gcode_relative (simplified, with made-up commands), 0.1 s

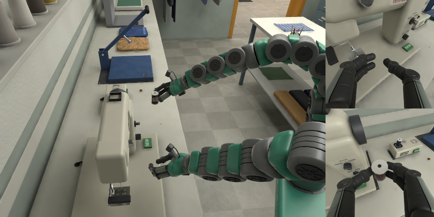R 753 -192 240, 80 14 -58, 17 -99 0, 23, tips 0 -21 145, 12 19 147, -12 20 147. L 618 118 173, 80 -16 -57, -20 -98 0, 17, tips 0 17 146, 12 -17 147, -12 -17 147. Camera 391 636 870, 29 -73 -61, -93 -37 1

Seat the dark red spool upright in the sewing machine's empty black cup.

T1 G91 G1 X-0.1 Y15.4 Z16.8 A-0.3 B-0.4 C1.8 S8.5
T2 G91 G1 X6.3 Y-23.4 Z-2.0 A0.0 B-0.2 C-1.5 S12.6
T2 M100 (thumb) 0.0 3.7 2.0
T2 M100 (index) 0.0 -2.4 1.2
T2 M100 (middle) 0.0 -2.4 1.2
